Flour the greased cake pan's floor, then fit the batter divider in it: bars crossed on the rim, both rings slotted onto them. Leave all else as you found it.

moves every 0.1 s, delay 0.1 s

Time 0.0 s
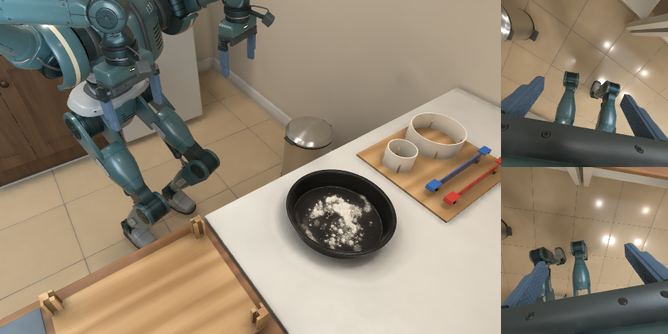C545 R438611403499600500443499418110e363550397 L490619473500600499442499418110e510579544

hold
B502501498
B509505493
B518511486
B528516480
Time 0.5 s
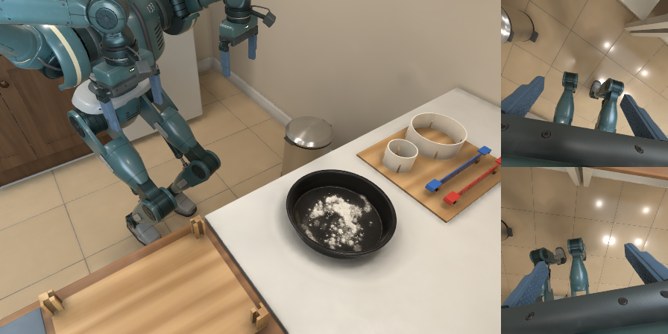C545 R439611402500600500441499419110e365550398 L493618471500600499441500419110e515579542

B536520473
B544524467
B550527462
B555530459
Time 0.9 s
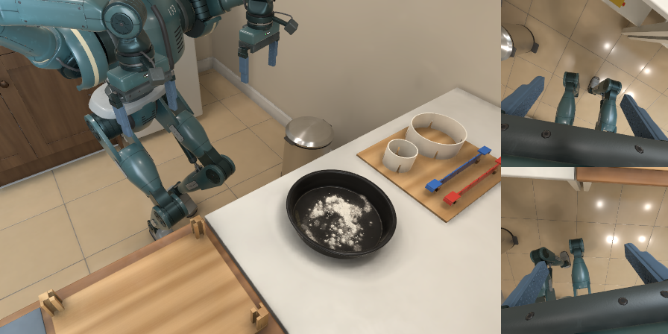C545 R448611397499600500435499424110e371550398 L507619461500600499435500424110e530579533

B559532456
B562533454
B562533454
B561532455
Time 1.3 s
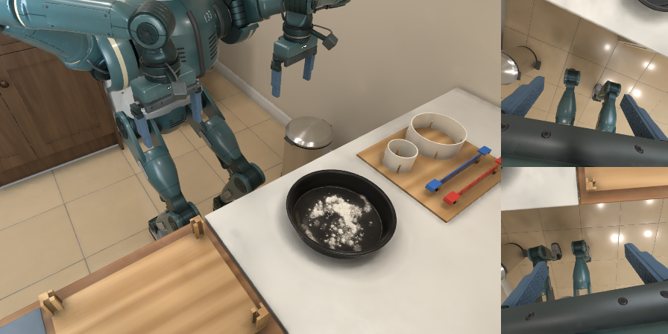C545 R463611385499600500425499434110e389550397 L531619440500600500424500435110e567579505

B559531456
B555529458
B550527462
B544524467
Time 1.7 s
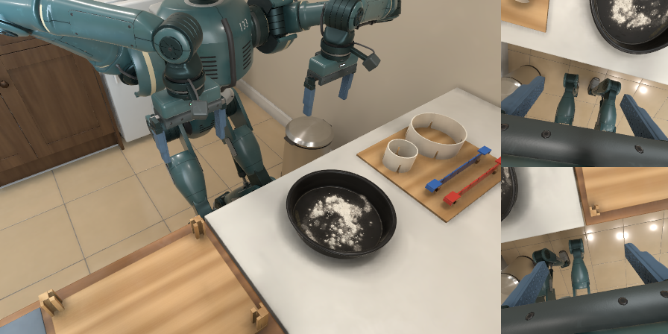C545 R473611374499600500417499444110e401550395 L548619420500600500417500444110e591579480

B536520473
B528516479
B519511485
B510506492
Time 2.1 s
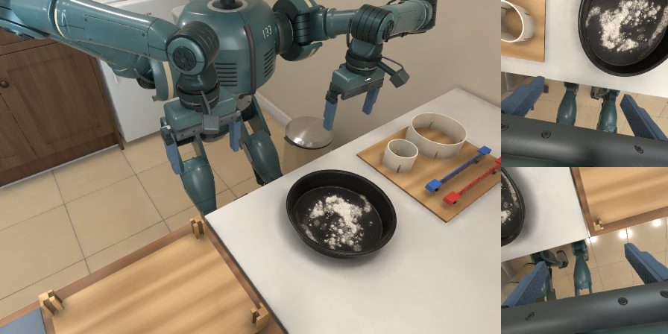C545 R479611367499600500414499449110e408550393 L556619409500600500413499450110e603579465

hold
hold
hold
hold
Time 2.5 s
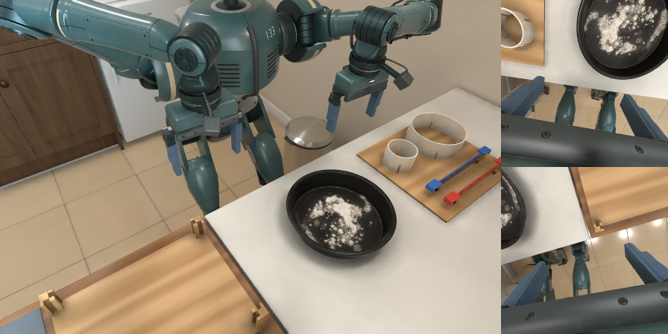C545 R479611367499600500414499450110e409550393 L556619408500600500413500450110e604579464

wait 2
R498499499500501500500
R495498496499502499500
R491497494499503499500
R487496492498505499500e489501507
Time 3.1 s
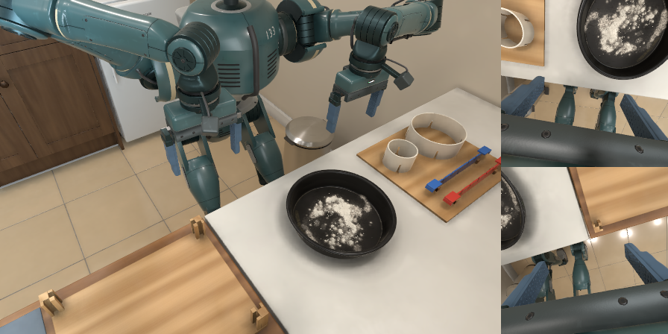C545 R477611366500600499413500451110e407551394 L556619408500600500413499450110e604579464

R484495490498506498500e486501509
R480494489498507497500e483503510
R477494488498508497500e480506511
R474494488497510497500e478508512
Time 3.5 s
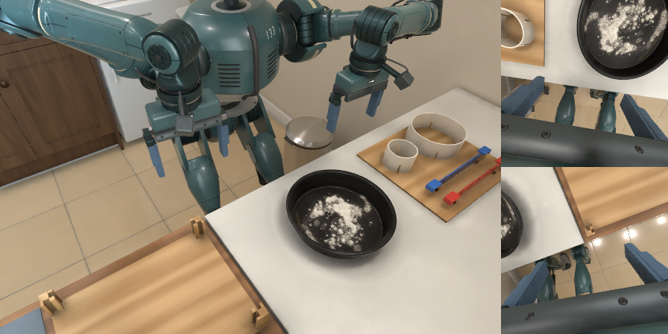C545 R471609362503600497409501458110e402552397 L556619408500600500413499450110e604579464

R472495488497510496500e476510513
R470496488498511495500e475512513
R469499489499511494500e475516513
R469501489499511494500e475519513
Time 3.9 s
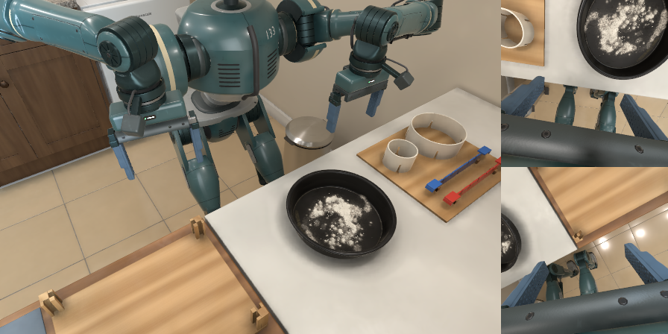C545 R458607357509599492404507474110e389558403 L556619408500600499413499450110e604579464

R470504491500510494500e475522512
R472507492500510493500e476526510
R475510493501509492500e477529509
R479514494502508492500e480532506
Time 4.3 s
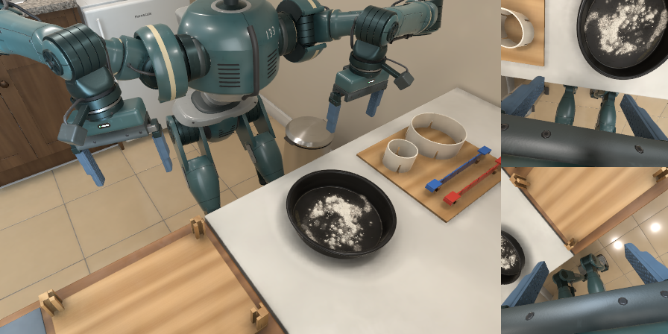C545 R446609353518598490402517489110e379569408 L556619408500600500413499450110e604579464

R485517495503506492500
R491519496503505492500
R498520497503503492500e491537495
R505520497503501492500e495538491
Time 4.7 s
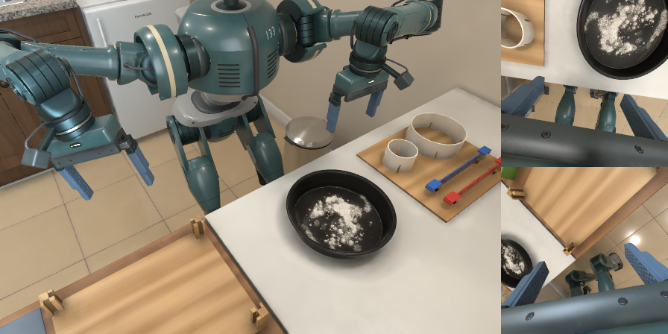C545 R440615351528596492404528497110e374580408 L556619408500600500413499450110e604579464

R512520497503499493500e500537486
R519519497503498494500e505532482
R525517498503496495500e509530480
R529514498502494496500e512528478
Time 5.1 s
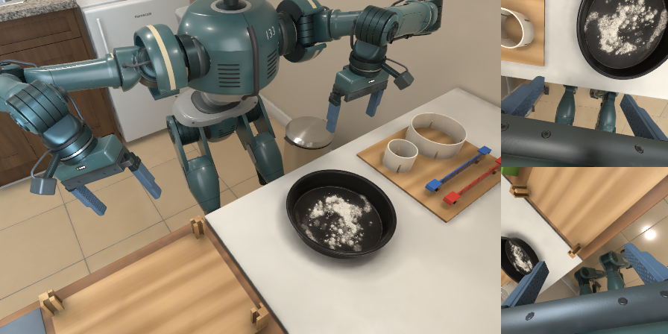C545 R446624350539592497408539498110e374598401 L556619408500600499413499450110e604579464

R532510499500493496500e516526475
R535506499499493497500e519519475
R537503499498492499500e521509474
R537500499497491501500e523501474
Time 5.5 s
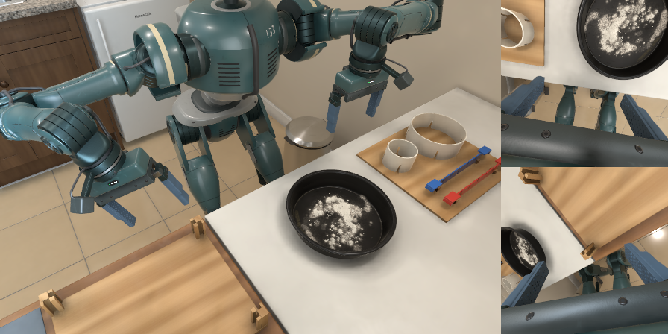C545 R458628350543590501410543490110e380606393 L556619408500600500413500450110e604579464

R536497500496491501500e523496476
R535495502496491502500e523495478
R533494502495492503500e524492479
R530493502494492504500e524488481 Le500500500
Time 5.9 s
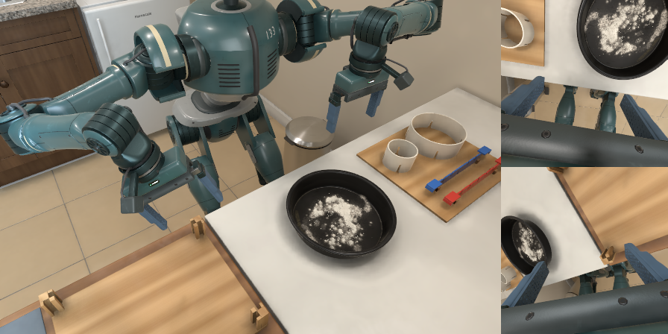C545 R473628350542591503412541477110e390605383 L556619408500600500413500450110e604579464

R527492501493493505500e523484484 Le500501500
R524491501492493505500e521482487
R521491501492494505500e520482489
R519490501492495506500e518481491
